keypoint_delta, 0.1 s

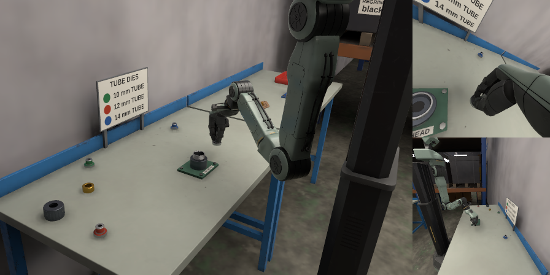R 78 597 1343, 1 100 0, -40 0 92, 4, tips 20 43 149, 31 66 150, 8 66 149, -13 50 69. Camera 684, 2 41 91, 100 -6 0

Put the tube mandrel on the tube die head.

R474486459498500505499500496t501508498i499495499m500497499r500501499
